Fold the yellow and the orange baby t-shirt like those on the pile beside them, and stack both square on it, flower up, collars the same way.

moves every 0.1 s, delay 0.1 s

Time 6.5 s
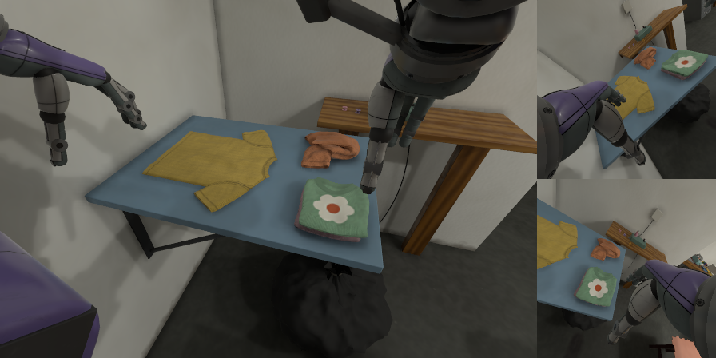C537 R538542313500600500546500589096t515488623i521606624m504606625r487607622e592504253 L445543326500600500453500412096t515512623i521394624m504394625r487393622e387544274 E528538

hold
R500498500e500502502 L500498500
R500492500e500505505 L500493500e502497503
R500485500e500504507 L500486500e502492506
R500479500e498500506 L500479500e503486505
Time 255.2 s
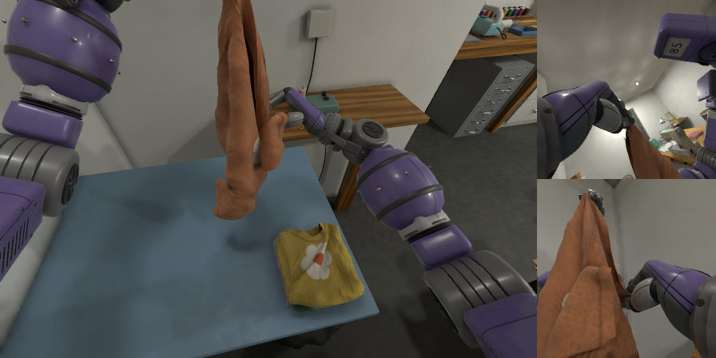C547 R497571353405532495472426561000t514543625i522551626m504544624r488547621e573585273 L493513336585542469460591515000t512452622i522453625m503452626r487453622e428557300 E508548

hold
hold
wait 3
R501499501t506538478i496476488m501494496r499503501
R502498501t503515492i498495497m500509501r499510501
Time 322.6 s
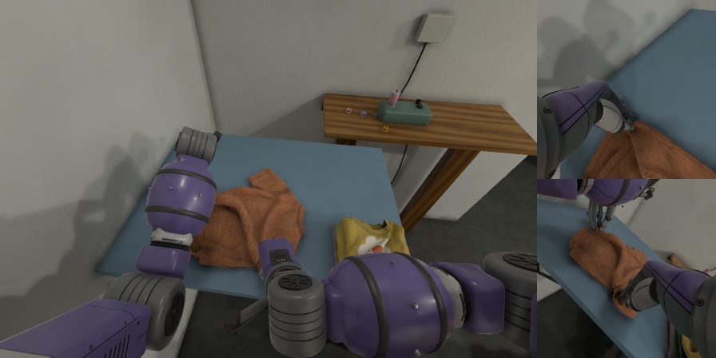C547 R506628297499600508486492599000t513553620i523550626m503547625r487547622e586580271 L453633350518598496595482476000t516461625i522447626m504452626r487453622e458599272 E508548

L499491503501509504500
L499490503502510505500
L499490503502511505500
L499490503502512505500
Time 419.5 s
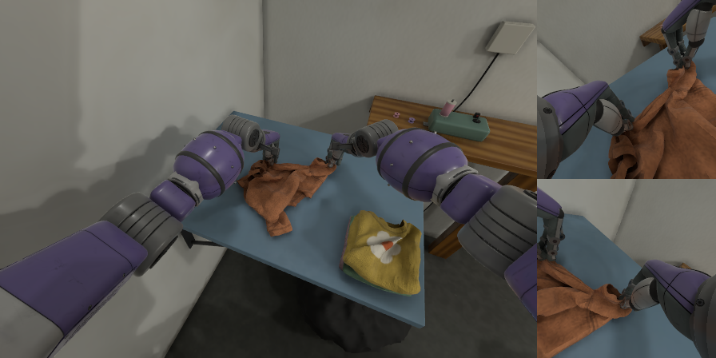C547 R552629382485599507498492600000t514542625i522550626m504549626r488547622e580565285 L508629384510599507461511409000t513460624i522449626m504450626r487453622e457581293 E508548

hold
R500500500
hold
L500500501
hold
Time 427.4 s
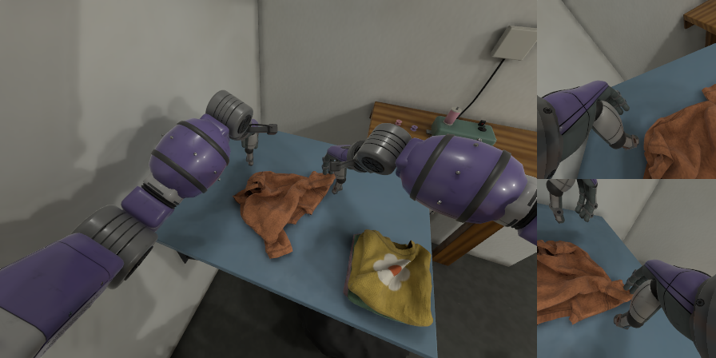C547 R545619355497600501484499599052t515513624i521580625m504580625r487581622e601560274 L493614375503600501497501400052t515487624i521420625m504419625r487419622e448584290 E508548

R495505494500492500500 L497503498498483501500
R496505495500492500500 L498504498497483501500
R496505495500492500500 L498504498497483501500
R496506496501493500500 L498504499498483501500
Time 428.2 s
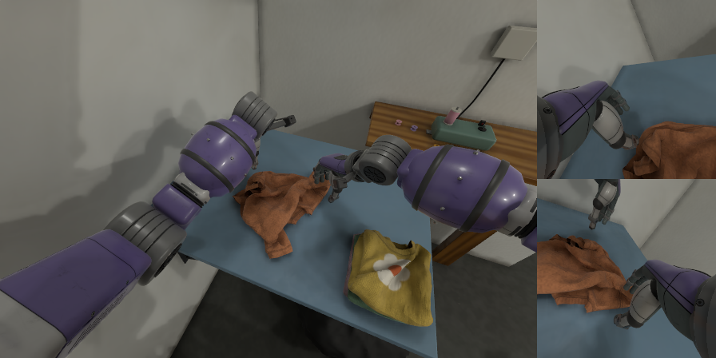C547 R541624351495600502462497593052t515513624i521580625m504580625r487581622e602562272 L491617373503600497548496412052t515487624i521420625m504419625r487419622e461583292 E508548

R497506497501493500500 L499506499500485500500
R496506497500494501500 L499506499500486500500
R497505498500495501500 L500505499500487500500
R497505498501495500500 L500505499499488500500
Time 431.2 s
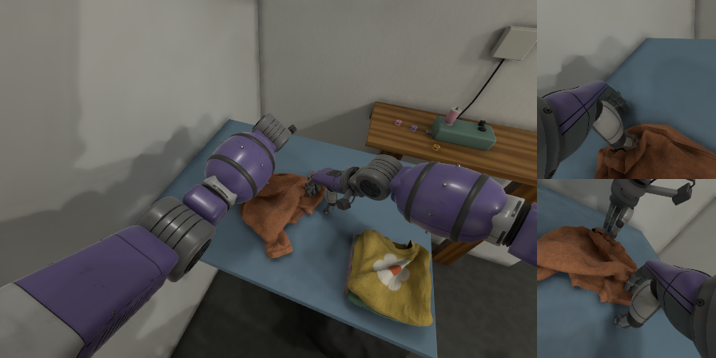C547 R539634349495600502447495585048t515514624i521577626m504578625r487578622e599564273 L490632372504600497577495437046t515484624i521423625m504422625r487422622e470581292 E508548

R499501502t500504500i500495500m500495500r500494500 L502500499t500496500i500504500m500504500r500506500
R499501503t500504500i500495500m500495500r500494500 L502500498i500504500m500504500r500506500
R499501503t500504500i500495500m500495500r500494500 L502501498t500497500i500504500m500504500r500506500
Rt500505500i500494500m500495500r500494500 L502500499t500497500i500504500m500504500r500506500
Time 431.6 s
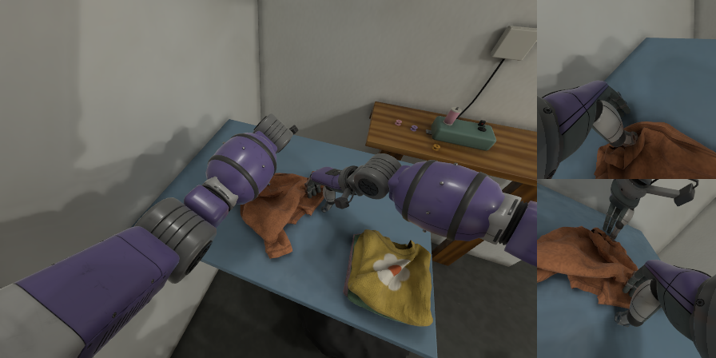C547 R538634350495600502447495584038t515518624i521571626m504571625r487571622e598564274 L491632372504600497577495437037t515480624i521428625m504427625r487429622e471581291 E508548

R499501502i500494500m500495500r500494500 L502500499t500496500i500504500m500504500r500506500
R499501502t500505500i500494500m500495500r500494500 L502500498i500504500m500504500r500506500
R499501503t500505500i500494500m500495500r500494500 L502501498t500496500i500504500m500504500r500506500
R499501502t500505500i500494500m500495500r500494500 L502500499t500496500i500504500m500504500r500506500
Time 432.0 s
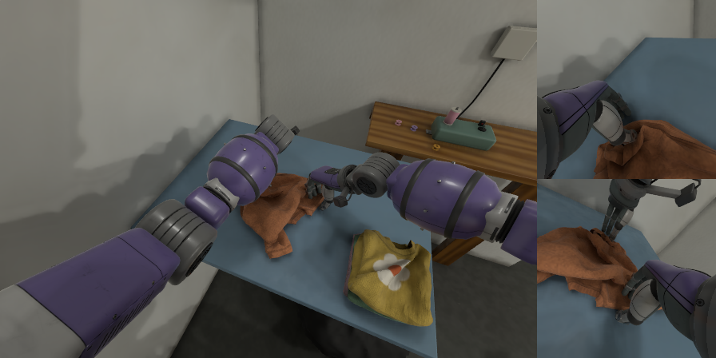C547 R538634351495600502447495585028t515521624i521564626m504565625r487564622e598564274 L492632371504600497577495437028t515476624i521433625m504432625r487436622e471582291 E508548

R499502502t500506500i500494500m500495500r500494500 L502500499t500496500i500504500m500504500r500506500
R499502502t500506500i500494500m500495500r500494500 L502500499t500496500i500504500m500504500r500506499
R499502502t500506500i500493500m500495500r500494500 L502500498t500496500i500504500m500504500r500506499
R499502502t500507499i500493499m500495500r500494499 L502500498t500496500i500504500m500504500r500506500
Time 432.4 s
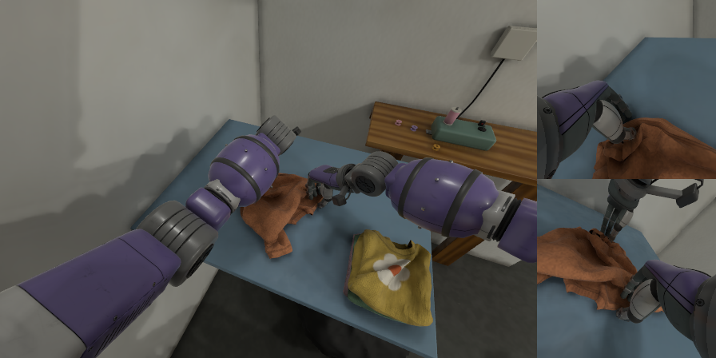C547 R537634352495600502447495585017t515526625i521557626m504559625r487556622e597565275 L493632371504600497577495437019t515471624i521438625m504437625r487444622e471582291 E508548

R499502502t500507500i500493499m500495500r500494499 L502501499t500496500i500504500m500504500r500505500
R499502502t500506500i500493499m500495500r500494500 L502500499t500496500i500504500m500504500r500505500
Rt500505500m500496500 Lt500496500i500504500m500504500r500505500
Rt500507499m500495500r500497500 Lt500496500i500504500m500504500
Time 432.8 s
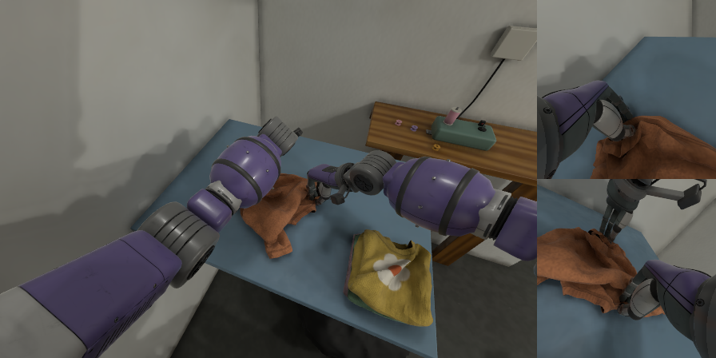C547 R537634353495600503447495584005t515532625i521550626m504553625r487549622e596565275 L494632370504600497577495437009t515467624i521443625m504442625r487450622e472582290 E508548

Rt500508499i500498499m500495500 Lt500495500i500504500m500504500
Rt500508499m500495500 Lt500495500i500505500m500505500
Rt501511497i500495498m500498499 Lt500495500i500505500m500505500
Rt503529489i498485493m501493496 Lt500495500i500505499m500505500
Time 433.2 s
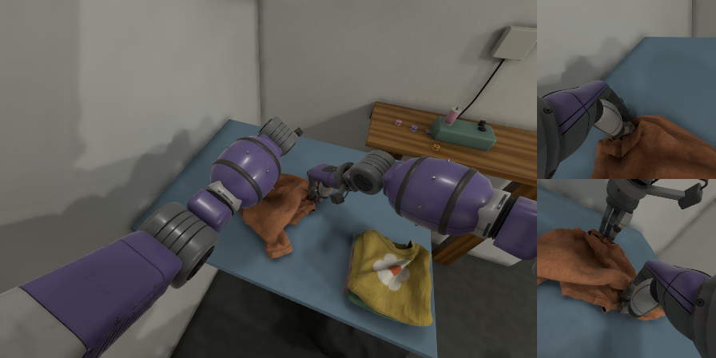C547 R536634353495600503447495584000t515533626i521548625m504549626r487547622e596565275 L494632370504600497577495437000t515462625i521447626m504447625r487453622e472582290 E508548

Rt505543478i497477488m501489494 Lt500494500i500506499m500505500
R501501500t506546473i496474485m501488492 Lt500492499m500505499
R501499499500501500500m500488493 L499498502500503500500t501486495i499507498m501504498
R502496499500502500500t507544474 L498495503501506501500t503470486i498515493m501509495
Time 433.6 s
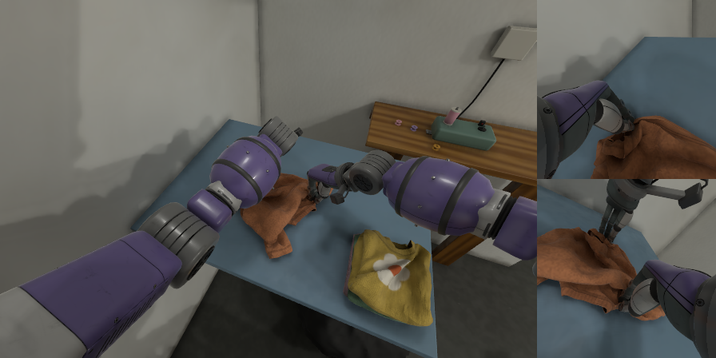C547 R537634352495600502447495585000t514537625i521548625m504548625r487547622e597565275 L494632370504600496577494437000t515460626i522451625m503450626r487453622e471583290 E508548

R502493498500502500500 L497493503501508501500t506457474i497524487m502514492e489502501
R503491498500503500500 L497492504501509501500t506456473i497525486m501515492e487502501
R503490498500503500500 L496490505501510501500
R503490498500503500500 L497490505501512501500
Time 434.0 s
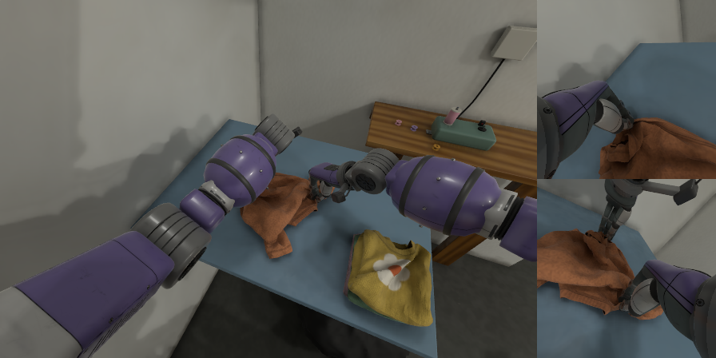C547 R538631352495600503450495586000t514537624i521548625m506549625r487547622e599564274 L492629371503600498569497428000t514457624i521451625m503449626r487453622e467583291 E508548

R503489498500503500500 L496489505501512501500m501515491
R503490498500503500500 L496490505501512501500
R503490498500503500500 L496490505501511500500
R503492498 L497492504501509500500
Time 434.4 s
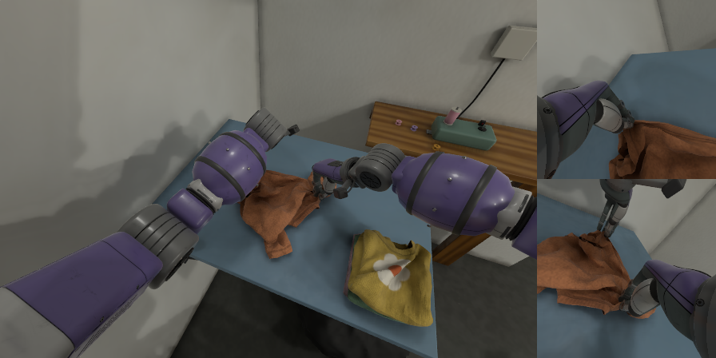C547 R539627351495600503454495588000t514537624i521548625m506549625r487547622e601562273 L491624374501600499556499417000t514456624i522451625m504449626r487453622e462584291 E508548

R502493498500502500500 L497493504501508501500
R501494499 L498495503501506501500
hold
R500499500 L500499500500501500500
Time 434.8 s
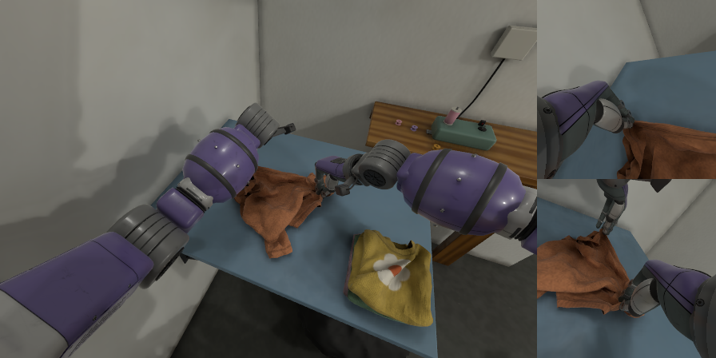C547 R540624350495600503456495590000t514537624i521548625m506549625r487547622e602561272 L489622375500600500547500412000t514456624i522451625m504449626r487453622e459584291 E508548

hold
hold
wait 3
R500500499
hold
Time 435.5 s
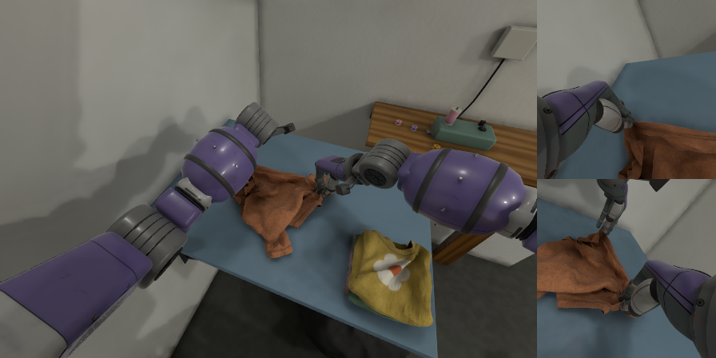C547 R540624350495600503456495589000t514537624i521548625m506549625r487547622e602561272 L490622375500600500547500412000t514456624i522451625m504449626r487453622e459584291 E508548

hold
R500498499500501501500 L499499501500502500500
R501496498 L498499501500504500500
R501495498 L497498501501506500500
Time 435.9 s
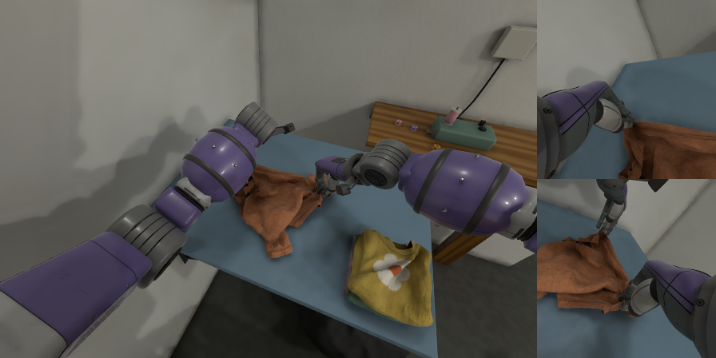C547 R540623349494600503456494590000t514537624i521548625m506549625r487547622e603561272 L489621375500600500544500410000t514456624i522451625m504449626r487453622e458584291 E508548

R501494497501501501500 L497497501501507500500
R501492497 L496496501501508500500
R501491496501501501500 L496495500501509500500
R500490497501501501500 L496494500501509500500
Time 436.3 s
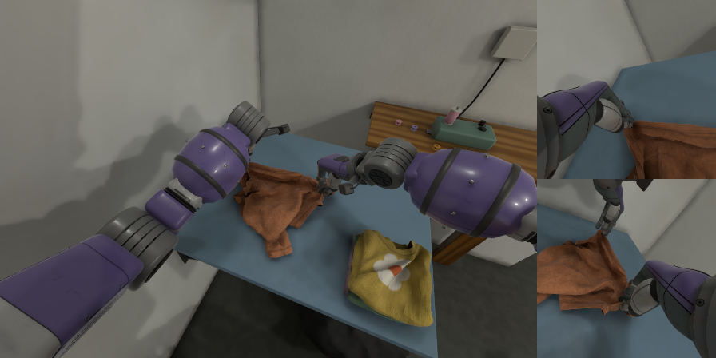C547 R540620348493600505458493590000t514537624i521548625m506549625r487547622e604561270 L488620376500600502534502406000t514456624i521451625m504449626r487453622e454585290 E508548

R501490496501502501500 L495494500501510500500
R501490496 L495492500502511501500
R500490496500501501500 L494491499502511501500
R500489496501501502500e505494497 L494490498502511500500
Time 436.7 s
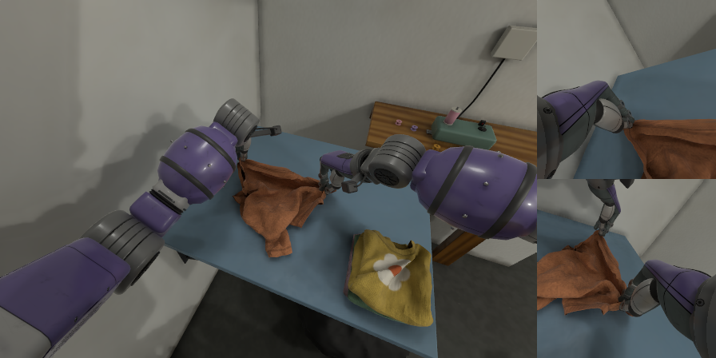C547 R540616347492600506459491591000t514537624i521548625m506549625r487547622e606560269 L486616375499600504519504402000t514456624i521451625m504449626r487453622e448586289 E508548

R500488496501502502500e506494497 L493490498501511500500
R500489496e505495497 L493489498502511500500
R499490496501501501500 L493488498503511500500
R500489496501501502500 L493485497503511500500
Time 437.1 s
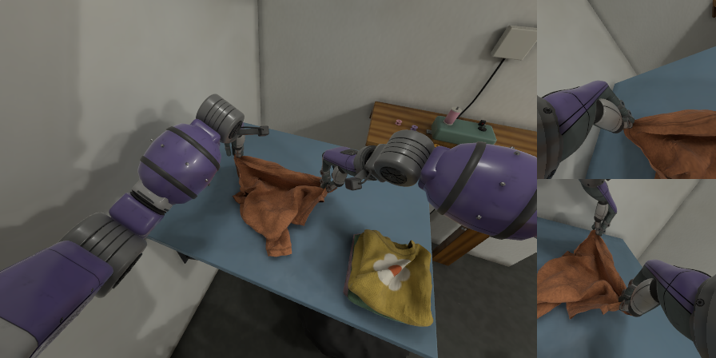C547 R540611345490599508461489592000t514537624i521548625m506549625r487547622e609558267 L483612375500600508503508400000t514456624i521451625m504449626r487453622e441585287 E508548

R500490496 L493485495502511500500
R500490496500501501500 L493485495502510499500
R499491497501501501500 L493486495502509499500e481495497
R499492497501501501500 L493487495502508500500
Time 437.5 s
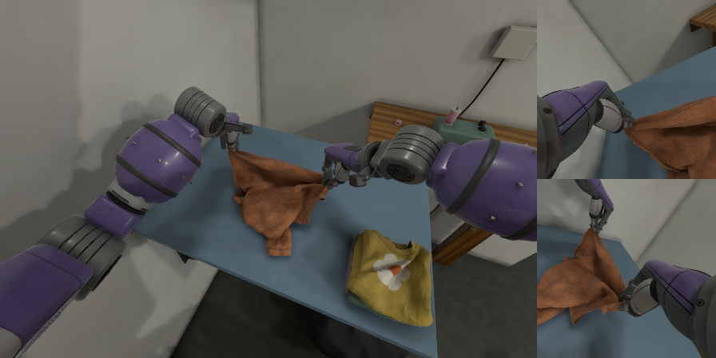C547 R540607344488599509463487592000t514537624i521548625m506549625r487547622e610557266 L480606373502599511489511401000t514456624i521451625m504448626r487453622e434584286 E508548

R500493498 L494487495502507500500
R500494498500501501500 L495489496502506500500
R499495498 L496491497501505500500
R500497499 L497495498
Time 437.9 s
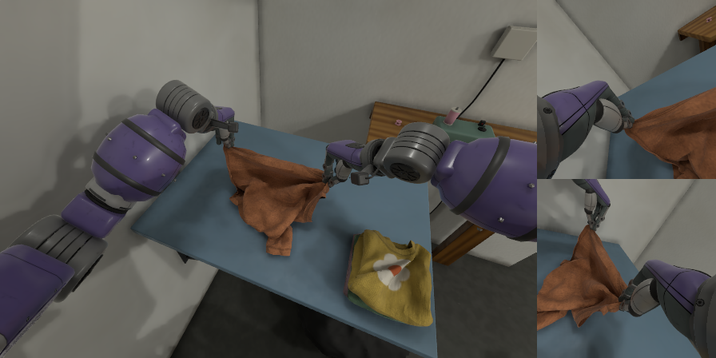C547 R539605343487599509464487592000t514537624i521548625m506549625r487547622e611556265 L478601371503599513480513403000t514456624i521451625m504448626r487453622e429583285 E508548

L499498500500501500500
hold
L500500500
hold
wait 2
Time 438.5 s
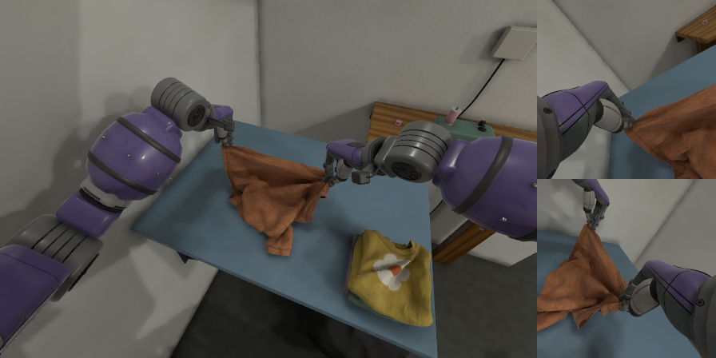C547 R540604343487599509464487592000t514537624i521548625m506549625r487547622e611556265 L478601371503599513479513403000t514456624i521451625m504448626r487453622e429583285 E508548

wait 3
R500496499501501500500 L500496499501500500500
R501493498 L501493498
R503490496501501501500 L501489496501499500500
R503489496501501501500 L501488495502499499500
R504487496501502501500 L501486495
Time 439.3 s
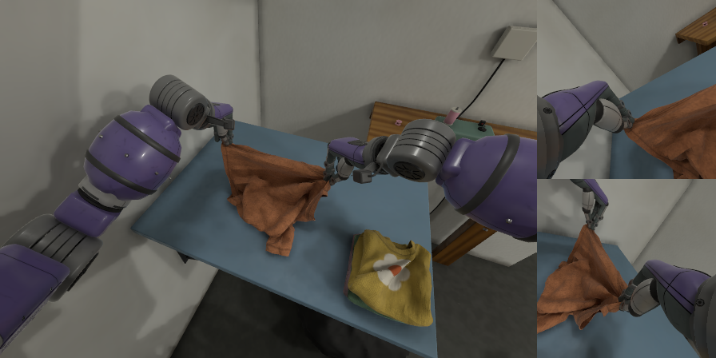C547 R540602342486599510465485593000t514537624i521548625m506549625r487547622e612555264 L478598370503599514480515403000t514456624i521451625m504448626r487453622e429582285 E508548

R503486495501502501500 L502486494502499500500
R504485495501502501500 L502483494502499500500
R504484494501502501500 L502483493502499500500
R503483494501502502500 L502481493502499499500
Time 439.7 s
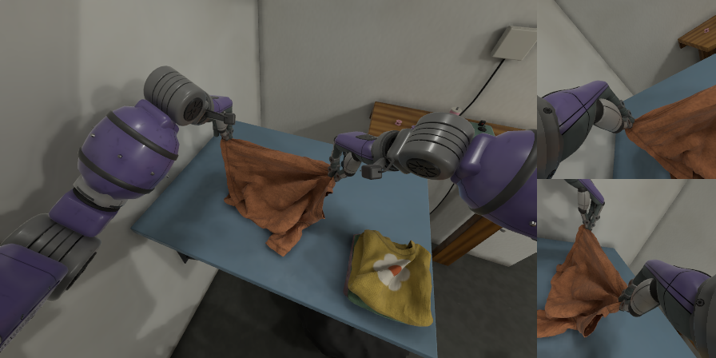C547 R542596340485598513468483593000t514537624i521548625m506549625r487547622e615553262 L479591368503598518481518403000t514456624i521451625m504448626r487453622e428582285 E508548

R503482494502502502500 L502481492502499499500
R503482493502502502500 L501480492502500500500
R503481493501502501500e506490495 L501480492502499500500
R503481493501503501500e506489495 L502480491503499500500
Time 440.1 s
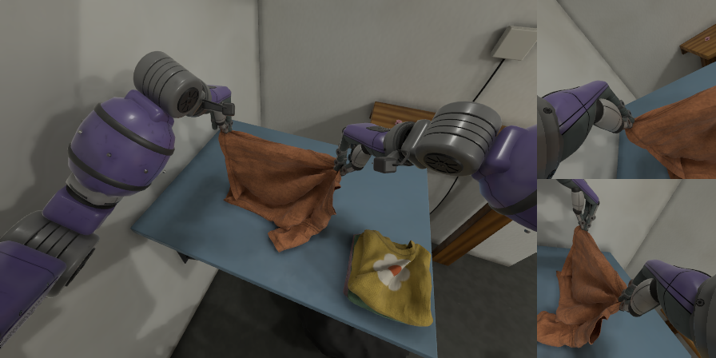C547 R543588337483597516472480594000t514537624i521548625m506549625r487547622e617550259 L480583364504598521482521404000t514456624i521451625m504448626r487453622e428580286 E508548

R502481493502502501500 L502480491503499499500
R502482492502502501500 L501480491503500499500
R502482493502502501500 L500481492503500500500
R501483493502502501500 L500482492503500500500
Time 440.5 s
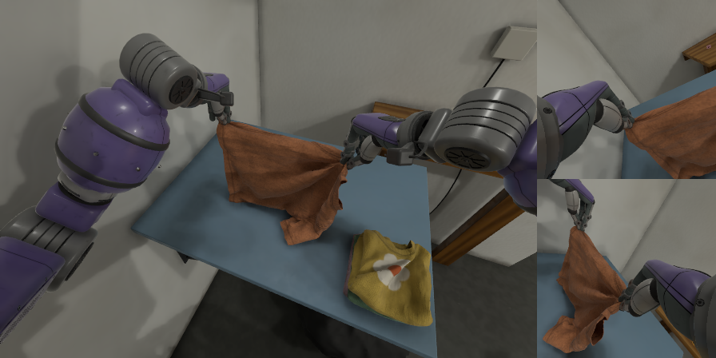C547 R544580334482597519475477594000t514537624i521548625m506549625r487547622e619547257 L480575361505597525484526405000t514456624i521451625m504449626r487453622e427579287 E508548

R502483493501502501500 L501482492503499500500
R501485493501502501500 L501484492502499500500
R501486494 L501485493502500499500
R501487495501501501500 L500487494502500499500
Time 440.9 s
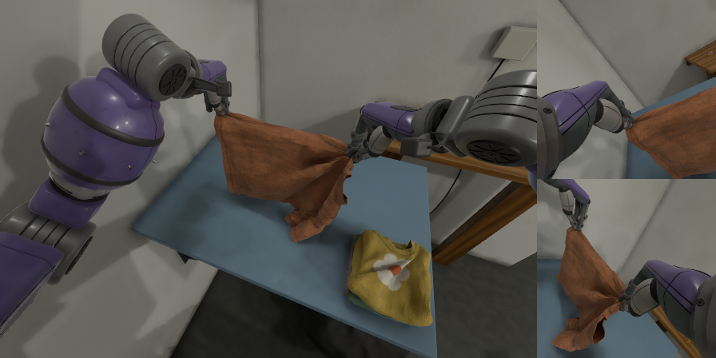C547 R544574332481596521478475594000t514537624i521548625m506549625r487547622e621545255 L481568358504596529485529406000t514456624i521451625m504449626r487453622e427578289 E508548

R500488495501501501500 L499488494
R500490495501502500500 L500489495502499500500
R500492496501501500500 L500491496
R500495498 L500495497
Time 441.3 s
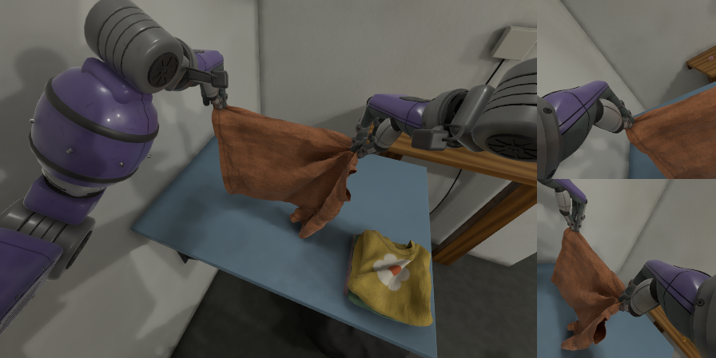C547 R544569330481595523480473594000t514537624i521548625m506549625r487547622e621543255 L481563356505595532485532407000t514456624i521451625m504449626r487453622e427576290 E508548

hold
R500500500 L500500500
hold
hold
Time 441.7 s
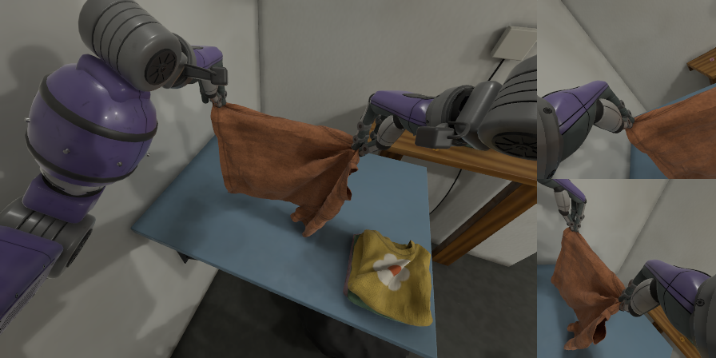C547 R544568329481595523480473594000t514537624i521548625m506549625r487547622e621543254 L481562355505595532485532406000t514456624i521451625m504449626r487453622e427576290 E508548

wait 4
R500498498500499500500 L499500498
R499496496499498500500 L498500495
R498495495499497499500 L498500493499500500500
R498495494498496499500 L498501493
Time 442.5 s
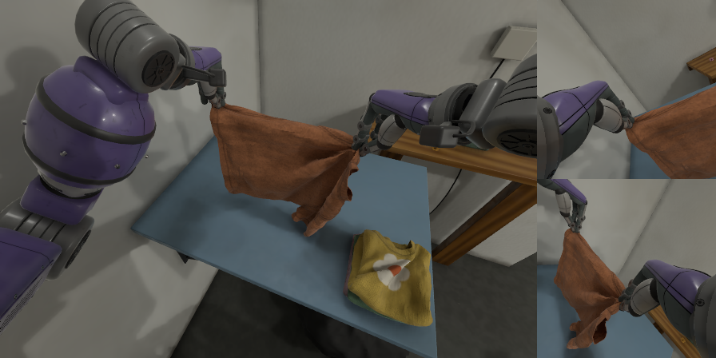C547 R544567328481596522477474594000t514537624i521548625m506549625r487547622e622542254 L480562353505595532485532406000t514456624i521451625m504449626r487453622e427576289 E508548

R498495494498496499500 L497502492498499501500
R498495493498496499500 L497503491
R498496493498495498500 L498502491498499500500
R498498492497494498500 L497503492498499500500
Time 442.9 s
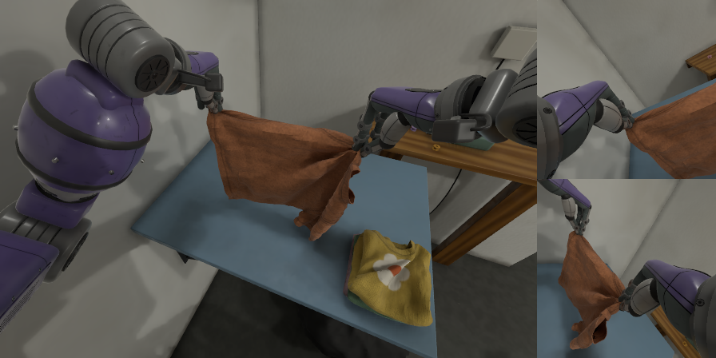C547 R543565325481597518470477593000t514537624i521548625m506549625r487547622e622541254 L479563350504596529486530405000t514456624i521451625m504449626r487453622e426577288 E508548

R497499492497494499500 L497505491498500500500
R497500491497494499500 L496507490497500501500
R497502491498493498500 L496509491497500501500
R497504491498493498500 L497510493497500501500
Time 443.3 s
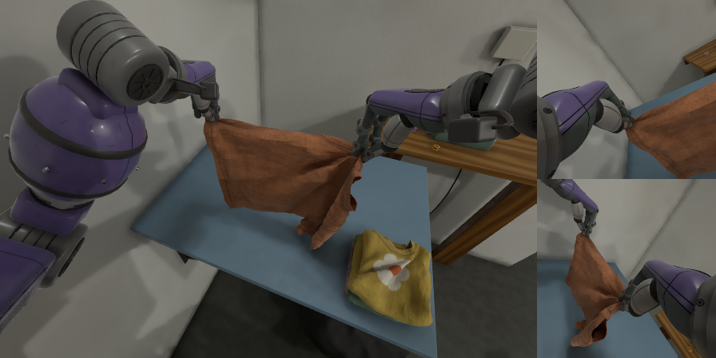C547 R542565321482598513461481590000t514537624i521548625m506549625r487547622e622540253 L478566346504596526486526404000t514456624i521451625m504449626r487453622e424578286 E508548

R497506493498493498500 L498511495497500500500
R497506495498493498500 L499512498497500500500
R498509497498493498500e500498501 L500513500
R499512499498493498500 L500514501498501501500e495503495
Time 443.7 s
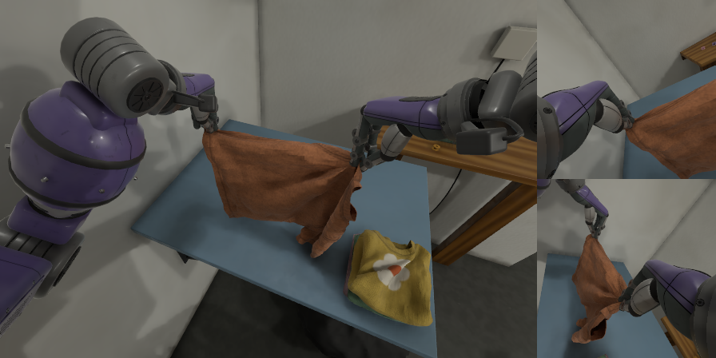C547 R541568318484598508452485586000t514537624i521548625m506549625r487547622e622540253 L477571344503597522486523404000t514456624i521451625m504449626r487453622e424580284 E508548

R500515501498493498500 L500514500498501501500
R499516501499493498500 L499514501498501500500
R500519500499493498500 L500516501497501500500
R500519500499493498500 L500515500
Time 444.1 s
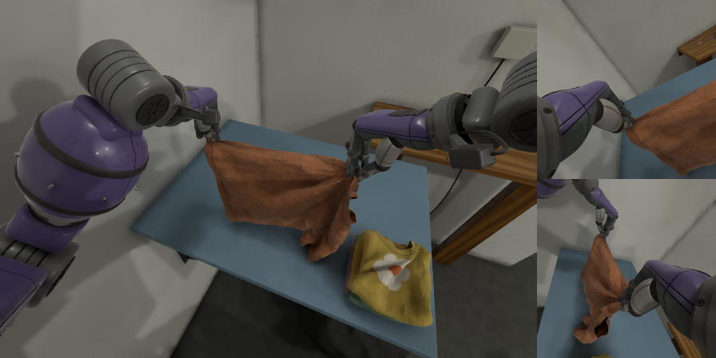C547 R541575319486599505443488581000t514537624i521548625m506549625r487547622e622541254 L477577345503598519485519403000t514456624i521451625m504448626r487453622e422582282 E508548

R500519500498494498500 L500513500498500500500
R499516501499494498500 L499512501
R499510501
R500504500500499499500 L500503500
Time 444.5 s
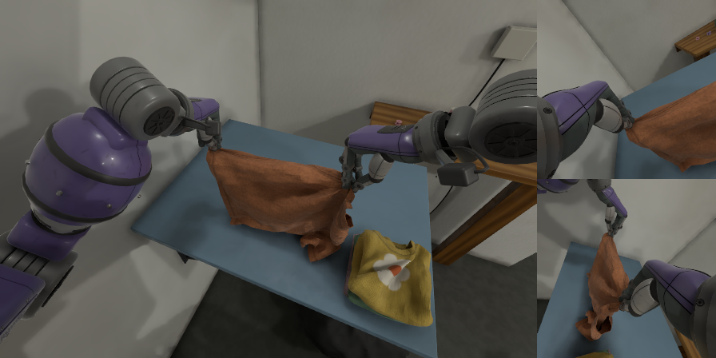C547 R540581319488599502436491576000t514537624i521548625m506549625r487547622e621544254 L477581345503599517485517403000t514456624i521451625m504448626r487453622e421583279 E508548

hold
hold
hold
hold
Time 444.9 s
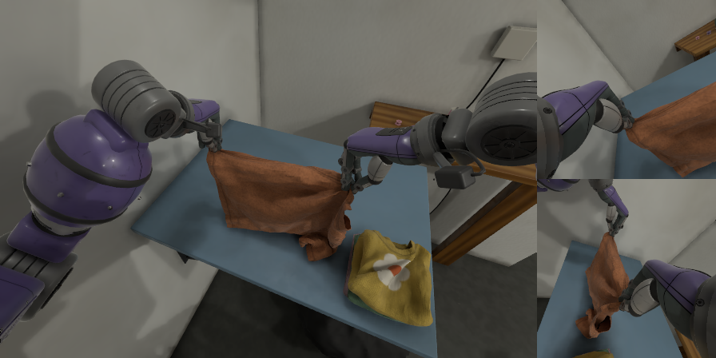C547 R541582319489599502436491577000t514537624i521548625m506549625r487547622e621544254 L477582345503598517485517403000t514456624i521451625m504448626r487453622e421584279 E508548

hold
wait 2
R500503502500499500500 L500503502500501500500
R500507503500497500500 L500506505
R500510504500496499500 L500509507
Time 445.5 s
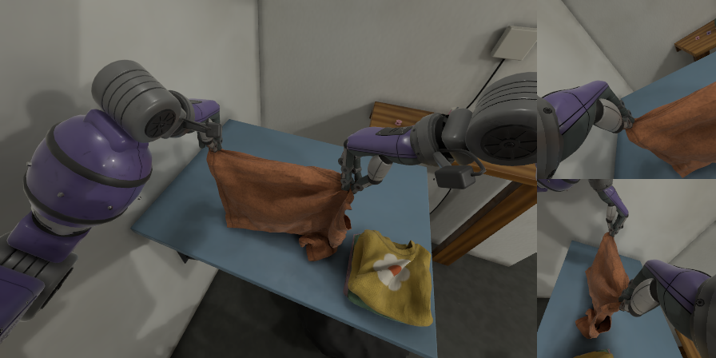C547 R541582319489599502436491576000t514537624i521548625m506549625r487547622e621544255 L477582345503598517484517403000t514456624i521451625m504448626r487453622e421584279 E508548

R500510505501496499500 L501509508500501500500
R500511507501496499500 L501511509
R500512508500495499500 L501511510
R500514509500495499500 L501512511500501500500
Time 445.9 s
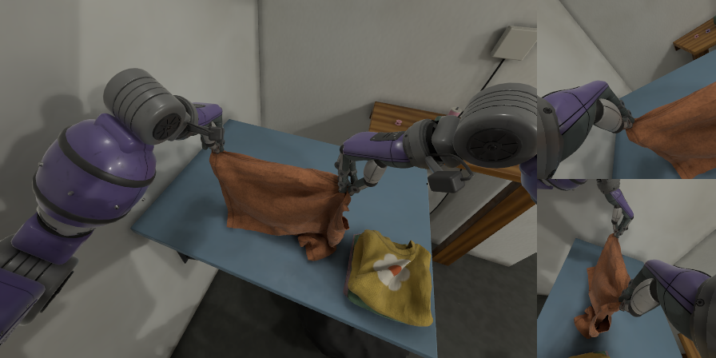C547 R540587322490599503431491572000t514538624i521548625m506549625r487547622e620546257 L477587349503599517483517403000t514456624i521451625m504448626r487453622e422585278 E508548

R500514509501495500500 L501513512
R500514510501494500500 L501514513500501500500
R500514510501494499500 L501514514501501500500
R500515512501494499500 L501514516501502500500
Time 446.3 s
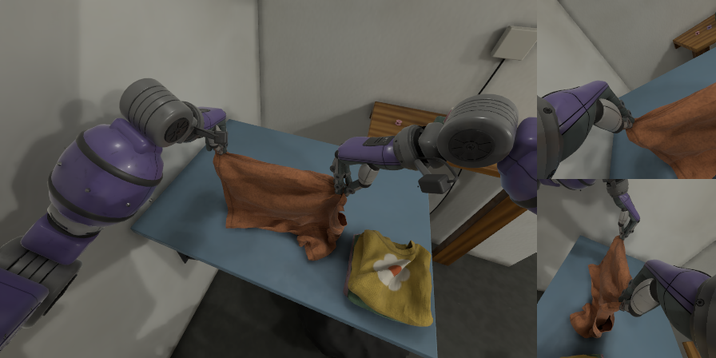C547 R540593326490600502425491566000t514538624i521548625m506549625r487547622e618549259 L478592354504599516482517403000t514456624i521451625m504448626r487453622e423586278 E508548

R501514513501495499500 L502514516
R501514514501495499500 L502513516500501500500
R501513514501496499500 L501513516500501500500
R500513514500496499500 L501513516500501500500
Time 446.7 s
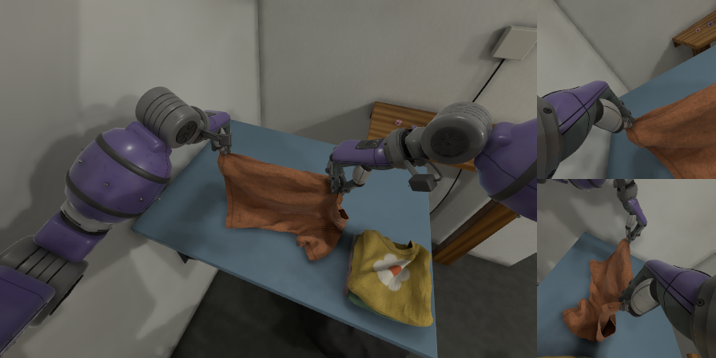C547 R541599331492600503420492560000t514538624i521548625m506549625r487547622e614552262 L478598360504599517480517404000t514456624i521451625m504448626r487453622e425586279 E508548

R500512515500496499500 L502512516
R500511515501495499500 L502511516501501500500
R501510514501496499500e492502510 L501510515501502500500
R501510513501496499500e492501510 L501510515
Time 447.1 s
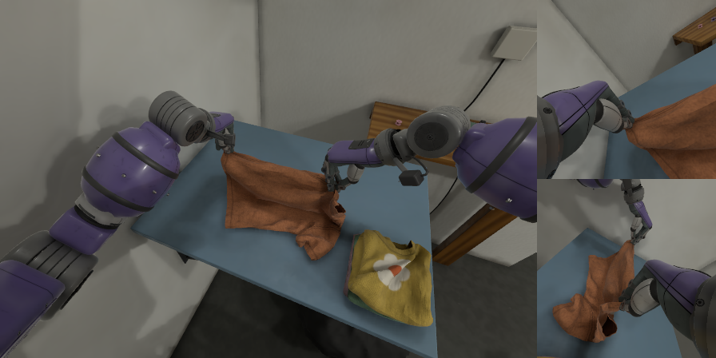C547 R541604337493600503417492555000t514538624i521548625m506549625r487547622e611554267 L479603367504598517478517404000t514456624i521451625m504448626r487453622e428586281 E508548

R501508513501497499500 L501509514500501500500
R501507513501497500500 L501507513
R500506511500497500500 L501507511
R500505509500497499500 L501506510500501500500
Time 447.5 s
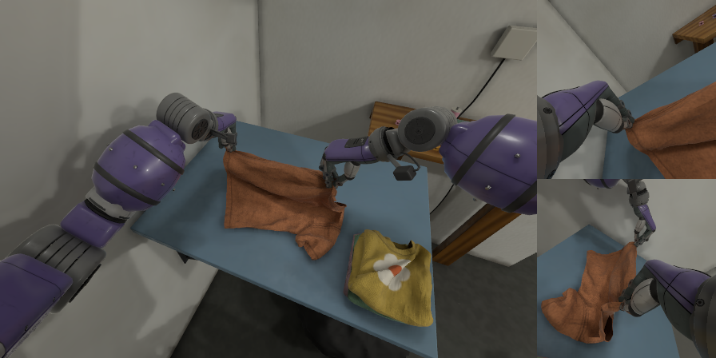C547 R541607343493600503414492551000t514538624i521548625m506549625r487547622e607555270 L479606373504599517477517404000t514456624i521451625m504448626r487453622e430585283 E508548

R500504508 L501504508
L501502505
R500501502
L500500500
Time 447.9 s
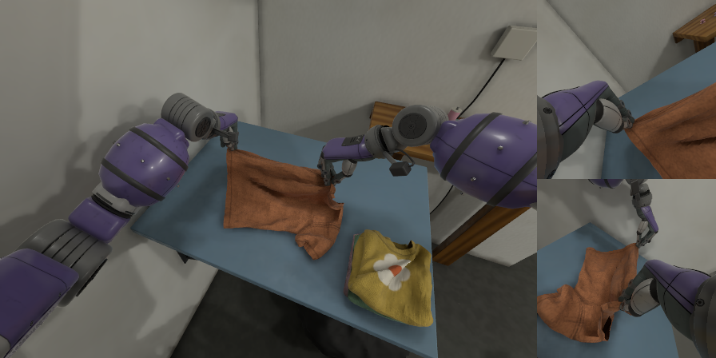C547 R541608345494600503413493549000t514538624i521548625m506549625r487547622e605556272 L480608376504599516476517404000t514456624i521451625m504448626r487453622e432585284 E508548

hold
hold
hold
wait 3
R501500503501499500500 L500501501
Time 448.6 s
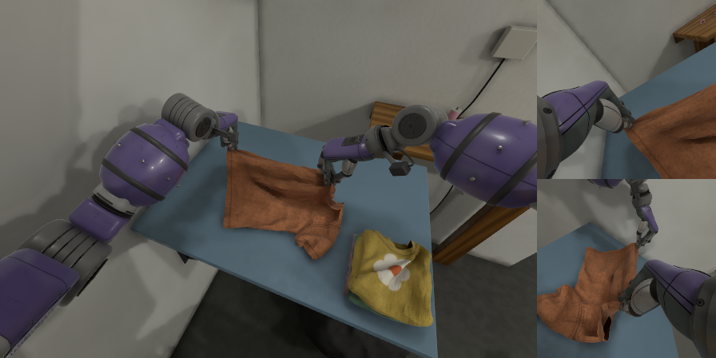C547 R541608345494600503413493549000t514538624i521548625m506549625r487547622e605556272 L480608376504599517476517404000t514456624i521451625m504448626r487453622e432585284 E508548

R501499506502499499500 L500502503
R501499508503499498500 L500502505
R501499508504498498500 L500503506499499500500
R501500509505498498500 L500503506
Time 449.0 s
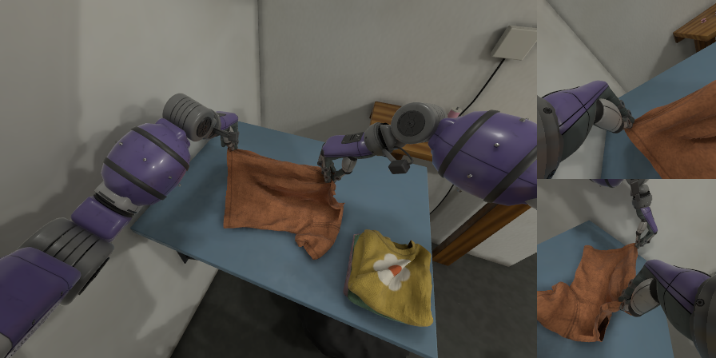C547 R542608348496600507412493547000t514538624i521548625m506549625r487547622e604556273 L480609377504599516476517404000t514456624i521451625m504448626r487453622e433584285 E508548

R501500511505498497500 L500504506
R501500511505498497500 L500504506500499501500
R501499512506498497500 L500505507
R501500513507499497500 L501504508499499500500
